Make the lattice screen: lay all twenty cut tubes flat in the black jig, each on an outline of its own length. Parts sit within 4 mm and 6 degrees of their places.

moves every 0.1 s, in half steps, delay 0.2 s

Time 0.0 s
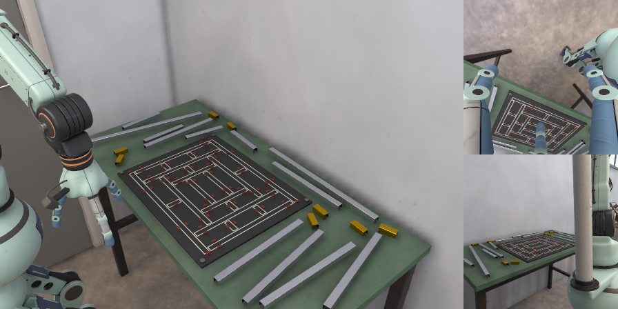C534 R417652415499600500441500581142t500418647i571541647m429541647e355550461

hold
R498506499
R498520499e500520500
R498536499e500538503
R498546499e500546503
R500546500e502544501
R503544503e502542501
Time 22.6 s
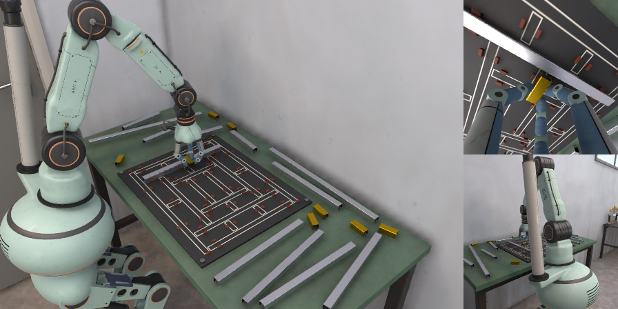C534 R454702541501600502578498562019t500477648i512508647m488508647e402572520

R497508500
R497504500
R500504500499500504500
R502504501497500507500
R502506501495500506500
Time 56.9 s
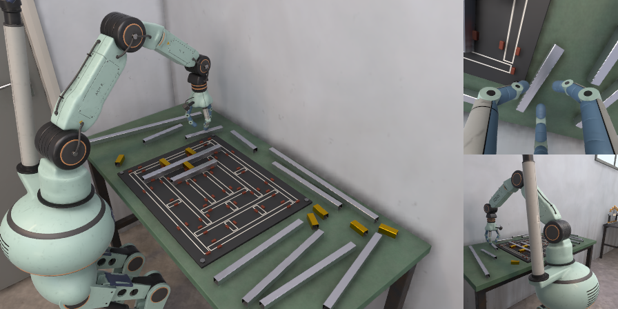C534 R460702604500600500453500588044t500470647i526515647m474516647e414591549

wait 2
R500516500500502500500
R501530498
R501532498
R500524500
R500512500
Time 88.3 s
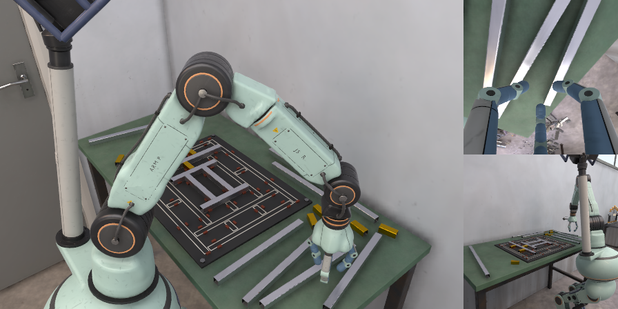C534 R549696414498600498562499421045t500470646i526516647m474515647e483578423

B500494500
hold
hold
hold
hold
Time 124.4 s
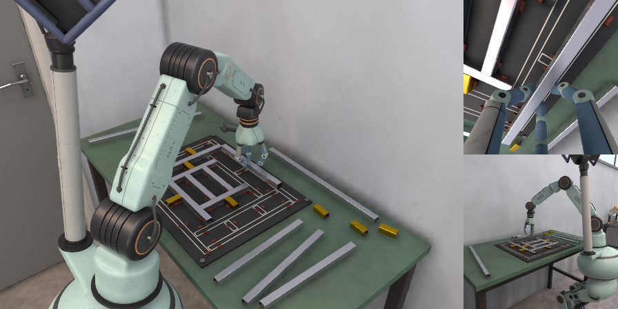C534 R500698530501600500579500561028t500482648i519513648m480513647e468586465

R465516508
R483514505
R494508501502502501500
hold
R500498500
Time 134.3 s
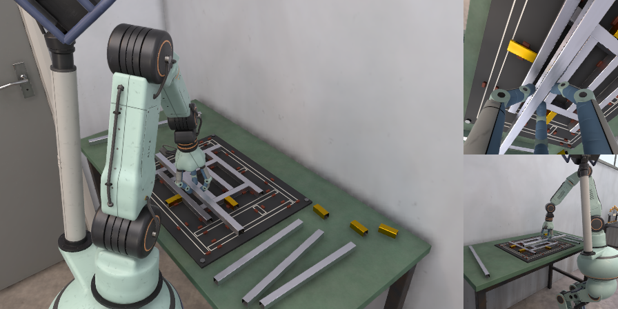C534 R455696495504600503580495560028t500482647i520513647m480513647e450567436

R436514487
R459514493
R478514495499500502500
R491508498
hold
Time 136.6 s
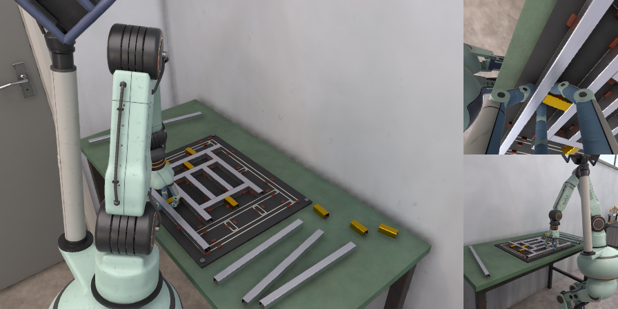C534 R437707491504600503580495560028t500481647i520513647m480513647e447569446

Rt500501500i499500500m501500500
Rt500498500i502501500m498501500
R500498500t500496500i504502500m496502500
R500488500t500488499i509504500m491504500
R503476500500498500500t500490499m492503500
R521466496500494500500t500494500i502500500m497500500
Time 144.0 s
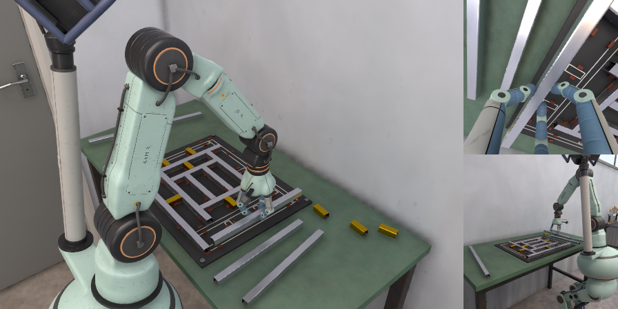C534 R505696470500600499440501580028t500482647i520513647m480513646e459569434

R464516551
R478516531
R489514517
hold
R499502502
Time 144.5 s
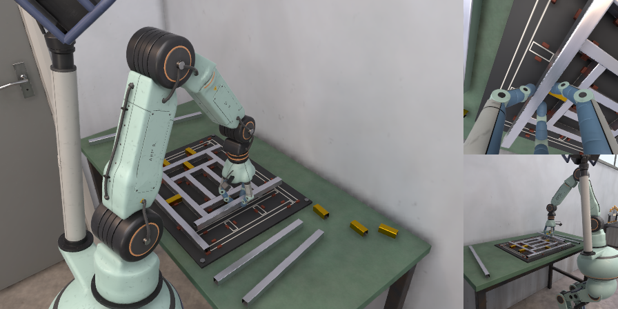C534 R495700484500600500440500580028t500482647i520513647m480513646e461571440

hold
hold
hold
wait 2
R501500498502500504500
R501502498502500507500
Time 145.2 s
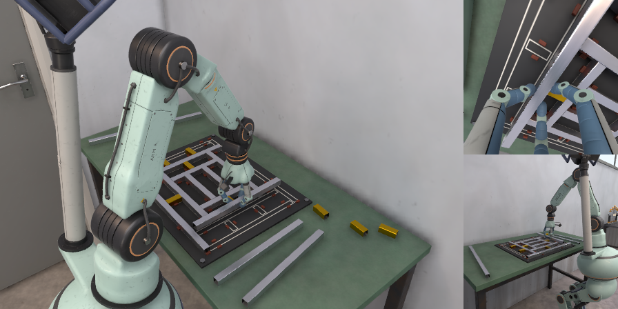C534 R495701485500600500440500580028t500482647i520513647m480513646e461571440

R501506498501500506500
R500512500
R497518500
R496518502
R497514500
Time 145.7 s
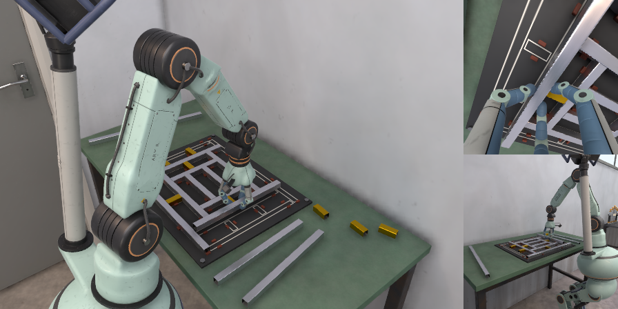C534 R494703485496600501440497580028t500482647i520513647m480513646e463572442

R498512499
R500512500
R502510501
hold
R500500500
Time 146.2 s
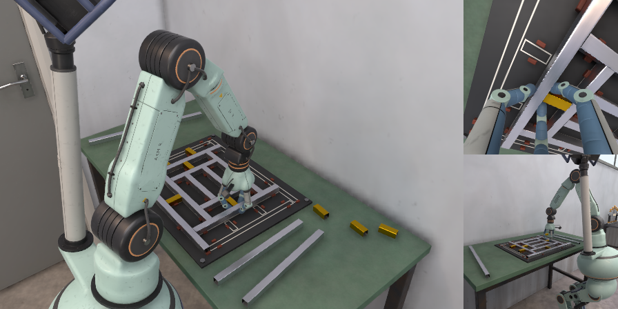C534 R494707485496600501440497580028t500482647i520513647m480513646e465574444

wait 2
Rt500501499i499497499m501497499
Rt500501500i500499500m501500500
Rt500498500i502501500m498501500
R500498500t500497500i504502500m496502500
R500488500t500488499i509504500m490504500
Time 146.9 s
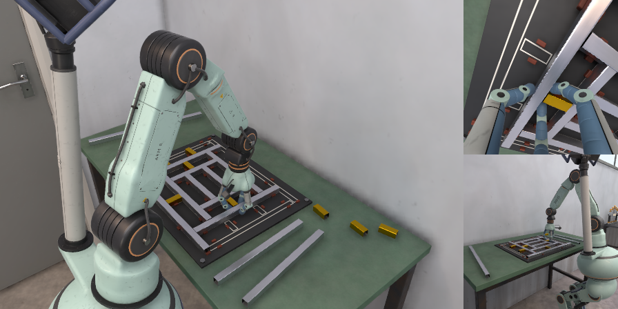C534 R494707485496600501440497580029t500480648i520513647m480514647e465574444

R503476500i508503499
R519466495500506500500t500494499i502500499m496501500
R543466488500516500500m502498500
R575476483500526500500
R599490480500532500500m502498500
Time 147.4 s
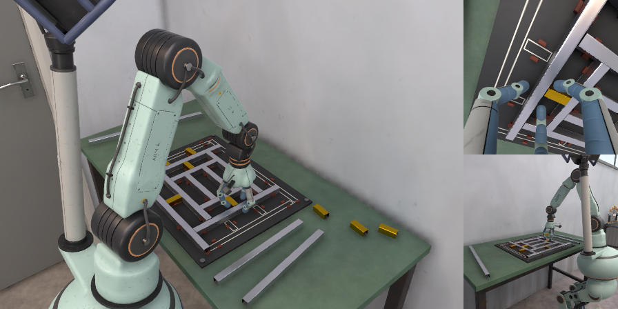C534 R497701484496600501443497582048t500469647i527516647m472517647e463572440

R608498477498536499500
R610500476500538497500
R607500476500538497500
R606500477498536499500
R608500477498536499500
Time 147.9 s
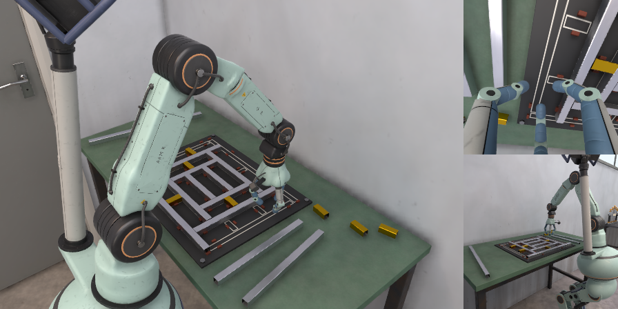C534 R524699478497600503472497596045t500470646i526516647m474515647e475577442

R610500476498538496500
R607500476498538496500
R606500477498536499500
R606500477498536499500
R606500477500536497500
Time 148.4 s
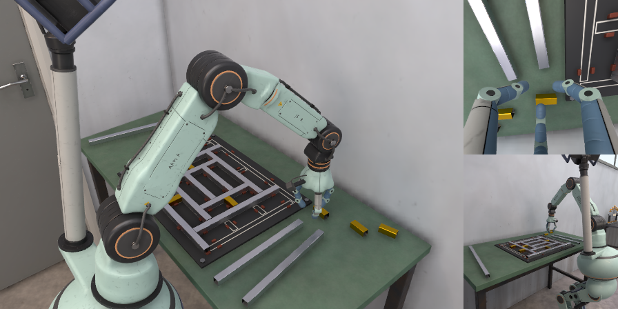C534 R555699472498600502507498600045t500470646i526516647m474515647e491588442

R607500476500536497500
R606500477498536499500
R604502479498536499500
R603504478500536497500
R588508481500530497500
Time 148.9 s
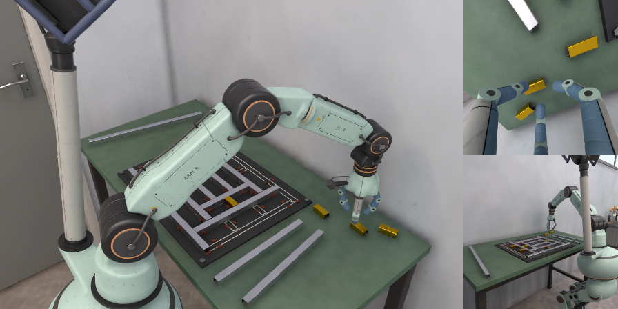C534 R584699465499600501541500591045t500470646i526516647m474515647e509607441

R568510486500522497500
R545512492500514497500
R524514496498508499500
R510508498
R504502501501500498500
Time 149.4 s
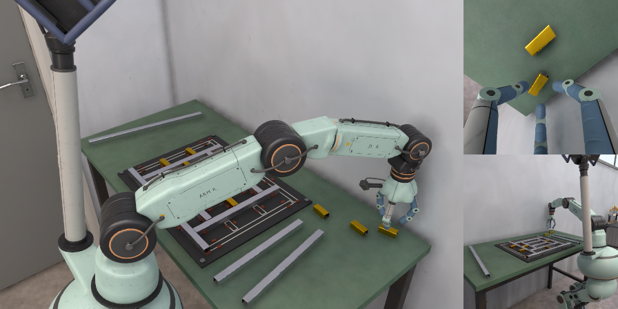C534 R603702461499600500560500580045t500470646i526516647m474515647e520628439

hold
hold
Rt500496500i497498501m503498501
hold
hold
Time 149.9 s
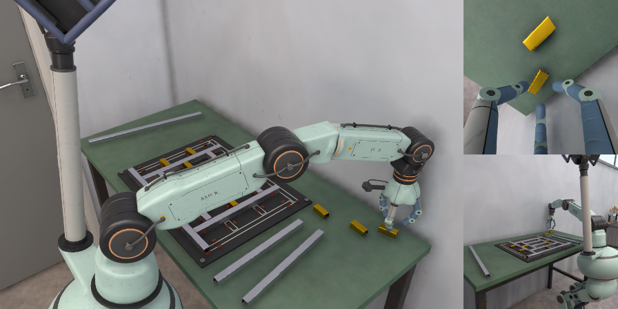C534 R603703461500600500561500579044t500470646i526515647m474515647e520628439

Ri497498500m504498500
Ri496498500m504498500
Ri496498499m504498499
Ri496497499m504497499
Ri496497499m504498499
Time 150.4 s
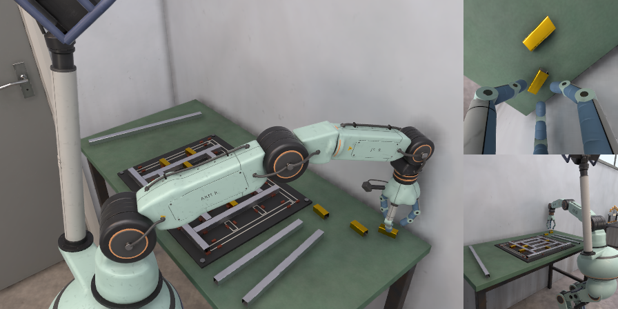C534 R603703461500600500561500579039t500466646i521513647m479512647e520628439

hold
Ri498499500m501499500
hold
hold
R500514500
R502530501
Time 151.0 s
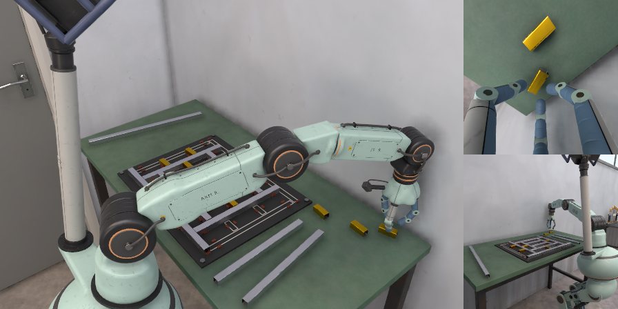C534 R603703461500600500561500579032t500466646i517510647m483510647e520628439

R502532501
R500524500
R500512500
hold
hold
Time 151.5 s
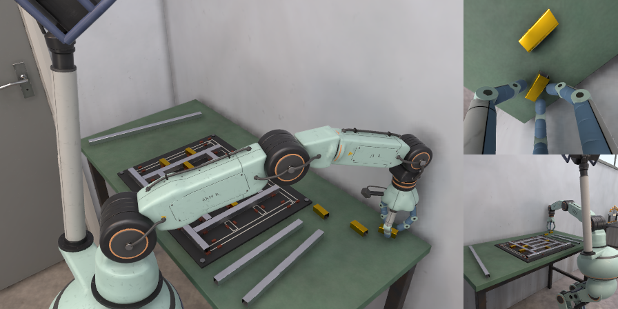C534 R604709461500600500561500579032t500466646i517510647m483509647e521631439

hold
Rt500503501i497498500m503499500
hold
Rt500503501m503499500
Rt500504501i497498500m503498500
Rt500504501
Rt500505500i498499500
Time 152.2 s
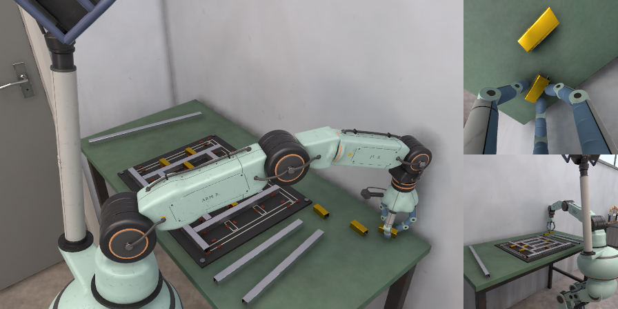C534 R604709461500600500561500579026t500469648i514508647m486508647e521631439

Rt500506500
Rt500507499
Rt500507499m501499500
Rt500509497i499498499m502498499
Rt500510497i499497499m502496499
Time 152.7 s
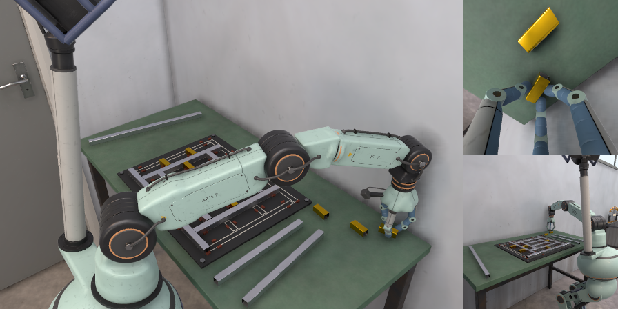C534 R604709461500600500561500579020t500475648i512508647m488508647e521631439

Rt500511496i499495498m503494498
R500498500t500512495i499493498m503492497
R500488500i498493497
R497474500
R490458502500502500500
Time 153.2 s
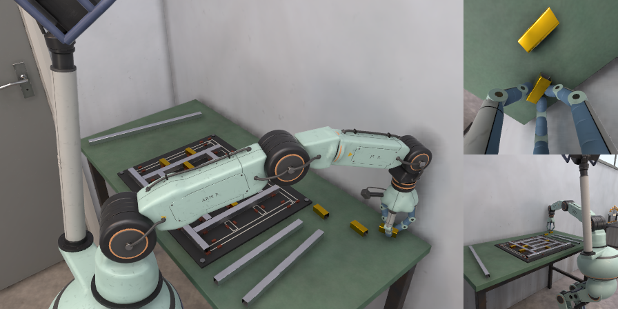C534 R604709461500600500561500579019t500477648i512508647m488509647e521630439

R477448507
R446458516500504500500
R416476522500508500500
R399488526499508502500
R396496527499508502500
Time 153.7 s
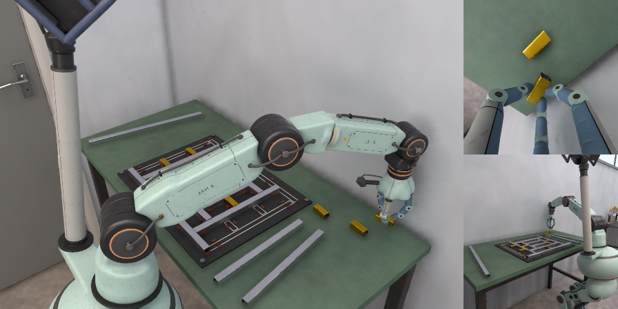C534 R595699464500600500563499578018t500477648i512508646m488508647e511611440

R398502528499510502500
R395502528500510503500
R395500528500508503500
R395500528502508501500
R395500528500508503500
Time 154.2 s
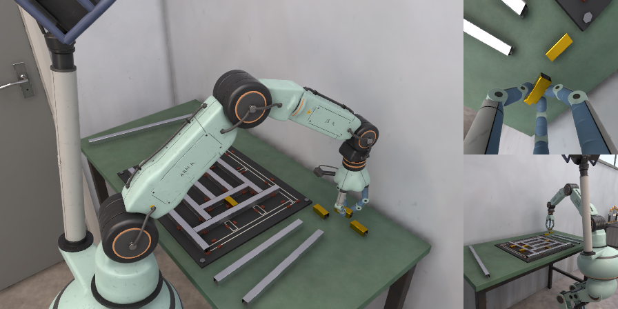C534 R566698471500600500569500572018t500477648i512508646m488508647e493590443

R395500528499508502500
R399500526499510502500
R398500528500510503500
R399502529502508501500
R405504526502508501500
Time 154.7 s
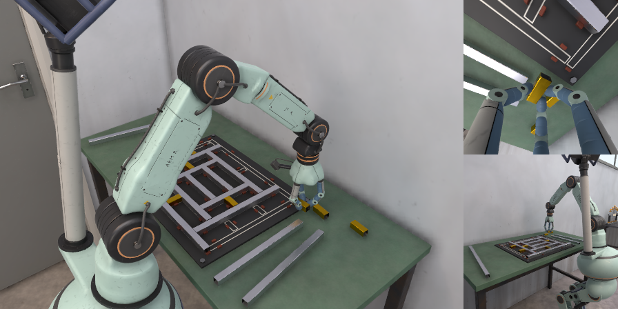C534 R537697479501600500575500566018t500477648i512508646m488508647e477579443

R418506521500506503500
R438510517500504503500
R460514511499504502500
R478512505
R490508502502500501500
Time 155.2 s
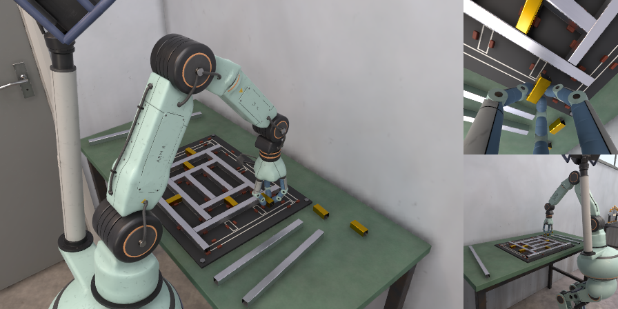C534 R515699485500600500579500561018t500477648i512508646m488508647e469575443

hold
hold
hold
hold
hold
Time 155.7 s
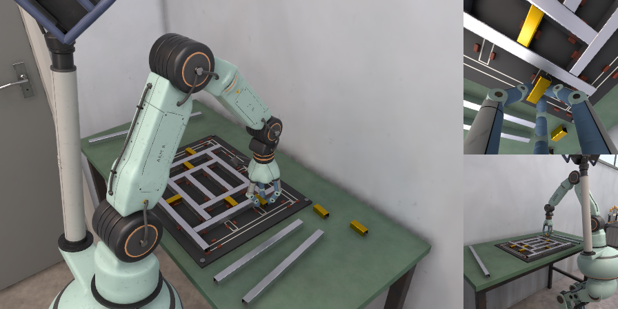C534 R513701485500600500579500561018t500477648i512508646m488508647e469575444

hold
R499512502504500495500
R497522500508502491500
R496520499
R497514500503500497500
R497510500
hold
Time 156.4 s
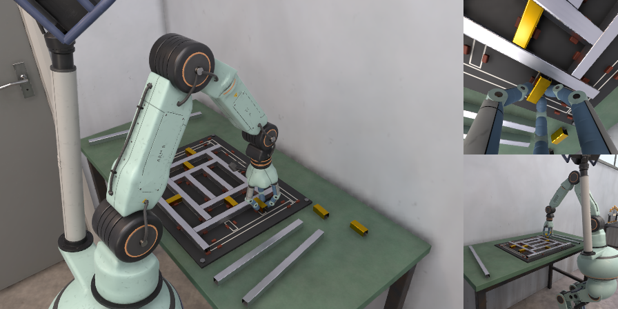C534 R513705485504600504580494560018t500477648i512508646m488508647e469575444

R497504500497500503500
R502506501495500506500
R503506503495500506500
R503504503496500505500
R502502501497500503500
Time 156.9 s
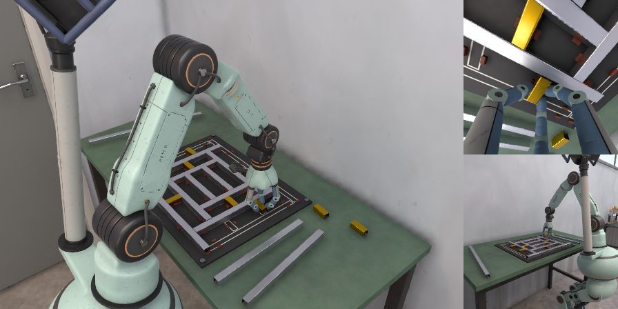C534 R513706486501600501580498560018t500477648i512508646m488508647e471577446

hold
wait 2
Rt500497499i503502500m497502500
hold
Rt500497499
Rt500496499i503501500m497501500
